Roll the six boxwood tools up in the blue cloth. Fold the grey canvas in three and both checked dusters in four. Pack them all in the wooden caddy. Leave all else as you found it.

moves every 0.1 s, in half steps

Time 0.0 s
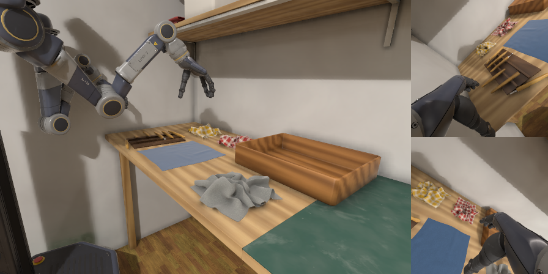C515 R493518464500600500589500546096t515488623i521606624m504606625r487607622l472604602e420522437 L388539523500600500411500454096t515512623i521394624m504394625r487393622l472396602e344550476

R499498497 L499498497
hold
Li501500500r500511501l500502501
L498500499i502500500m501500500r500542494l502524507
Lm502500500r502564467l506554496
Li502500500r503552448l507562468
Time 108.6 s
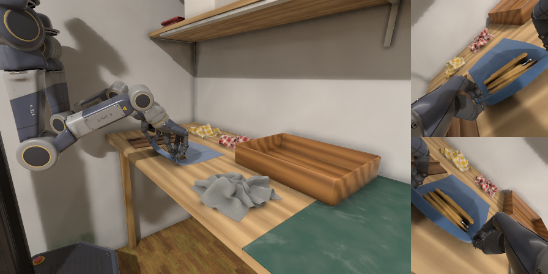C515 R477567434501600501576498565000t514539625i520550626m504548626r487547621l473549610e393550393 L446568477501600501415501447000t517457622i523444625m506447623r489457556l478459551e354550482

R510480507 L511482510t500491496
R508484506 L509486509
R503492504 L505492504
Li499507498
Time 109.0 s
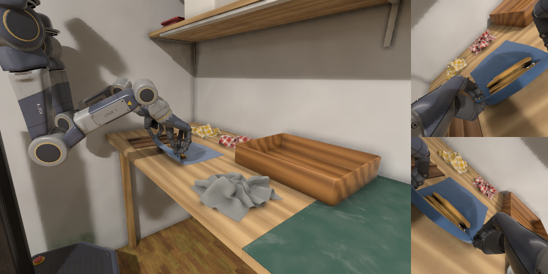C515 R479564436500600501576499565000t514539625i520550626m504548626r487547621l473549610e396549398 L449564479500600500415500447000t517457622i523444625m506447623r489457556l478459551e358549483

hold
hold
hold
hold
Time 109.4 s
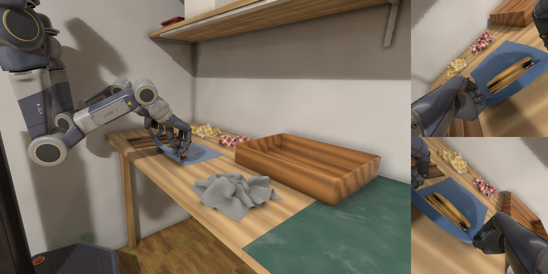C515 R479564436500600501576499565000t514539625i520550626m504548626r487547621l473549610e396549398 L448564479500600500415500447000t517457622i524445625m506447623r489457556l478459551e358549483

hold
hold
hold
hold
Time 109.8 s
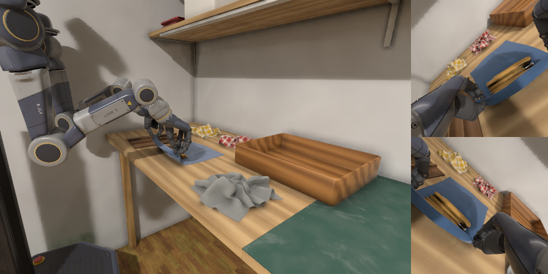C515 R479564436500600501576499565000t514539625i520550626m504548626r487547621l473549610e396549398 L448564479500600500415500447000t517457622i524445625m506447623r489457556l478459551e358549483

hold
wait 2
R501492503499500502500 L501494503499500502500
R506486505 L505488504
R509484509496500503500 L507484508497500501500
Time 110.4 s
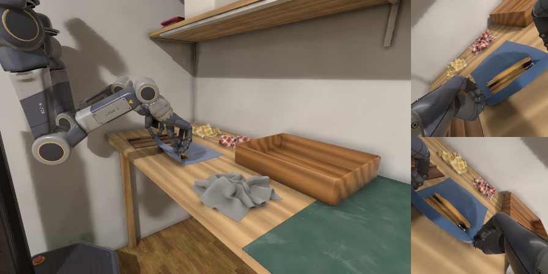C515 R480562436499600500576500565000t514539625i520550626m504548626r487547621l473549610e397549400 L449563479499600500415499447000t517457622i524445625m506447623r489457556l478459551e360549483

R509484509 L509482509496500503500
R509484509497500501500 L511484510
R512486508499500502500 L512486508499500502500
R514488511498500504500 L513490511498500504500
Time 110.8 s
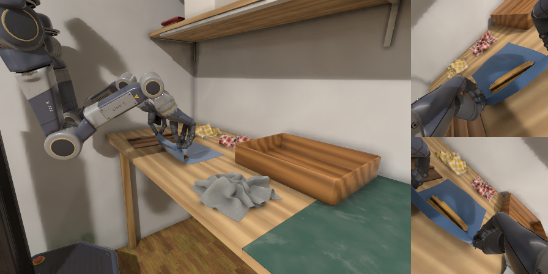C515 R482560438498600498576503564000t514539625i520550626m504548626r487547621l473549610e401547406 L451561481498600498415497447000t517457622i524445625m506447623r489457556l478459551e364548484

R516490512496500503500 L516492512
R517492515 L517494515499500502500
R518494513499500502500 L518494513499500502500
R514494511499500502500 L516494512499500502500
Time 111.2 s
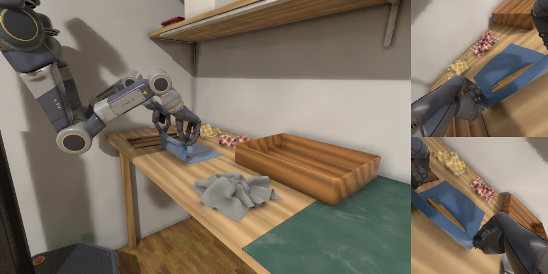C515 R486558441496600497576506564000t514539625i520550626m504548626r487547621l473549610e406544412 L456559484495600497415494447000t517457622i524445625m506447623r489457556l478459551e369546485

R511496510497500501500 L511496510499500502500
R506496505 L505498504
hold
hold
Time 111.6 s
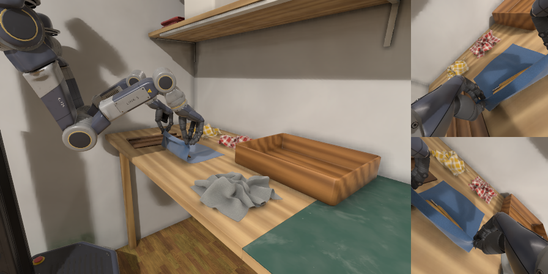C515 R488557443495600495576507564000t514539625i520550626m504548626r487547621l473549610e408543414 L457559486494600497415493447000t517457622i524445625m506447623r489457556l478459551e371545486

L498498499
hold
hold
hold
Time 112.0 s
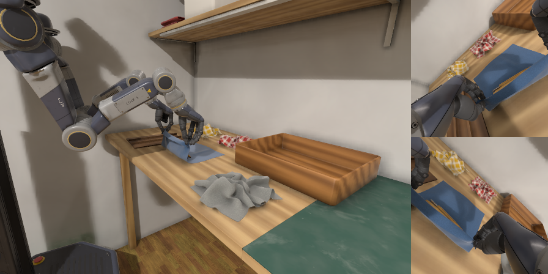C515 R488557443495600495576507564000t514539625i520550626m504548626r487547621l473549610e408543414 L458559486494600497415493447000t517457622i524445625m506447623r489457556l478459551e371545486

hold
hold
hold
hold
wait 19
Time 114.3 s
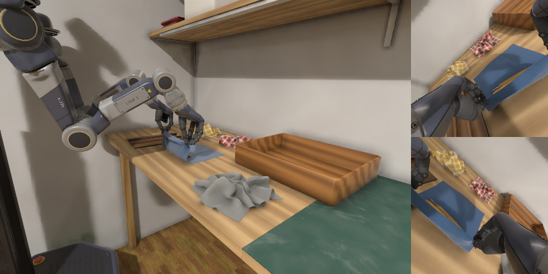C515 R488557443495600495576507564000t514539625i520550626m504548626r487547621l473549610e408543414 L458559486494600497415493447000t517457622i524445625m506447623r489457556l478459551e371545486

hold
hold
hold
hold
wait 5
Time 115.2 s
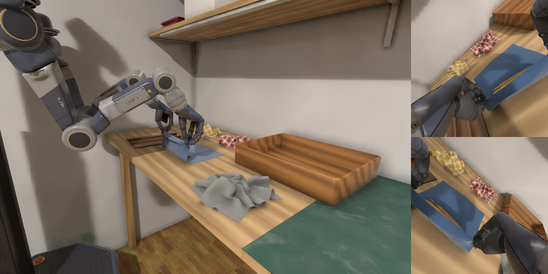C515 R488557443495600495576507564000t514539625i520550626m504548626r487547621l473549610e408543414 L457559486494600497415493447000t517457622i524445625m506447623r489457556l478459551e371545486

hold
hold
hold
hold
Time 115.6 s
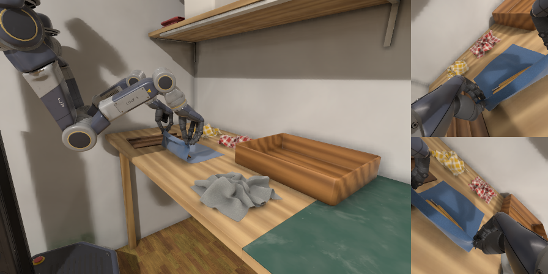C515 R488557443495600495576507564000t514539625i520550626m504548626r487547621l473549610e408543414 L458559486494600497415493447000t517457622i524445625m506447623r489457556l478459551e371545486

hold
hold
hold
hold
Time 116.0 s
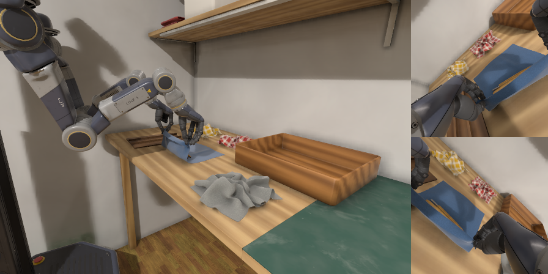C515 R488557443495600495576507564000t514539625i520550626m504548626r487547621l473549610e408543414 L457559486494600497415493447000t517457622i524445625m506447623r489457556l478459551e371545486

hold
hold
hold
hold
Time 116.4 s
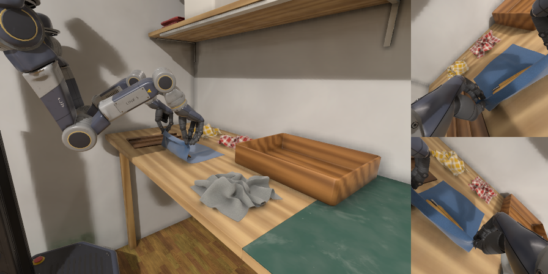C515 R488557443495600495576507564000t514539625i520550626m504548626r487547621l473549610e408543414 L457559486494600497415493447000t517457622i524445625m506447623r489457556l478459551e371545486

hold
hold
hold
hold
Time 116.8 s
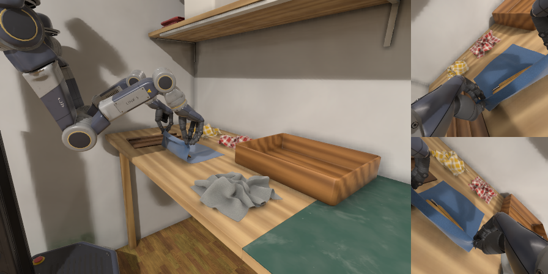C515 R488557443495600495576507564000t514539625i520550626m504548626r487547621l473549610e408543414 L458559486494600497415493447000t517457622i524445625m506447623r489457556l478459551e371545486

hold
hold
R505502504497500505500 L505502504496500505500
R513506511493500510500 L511506510493500510500
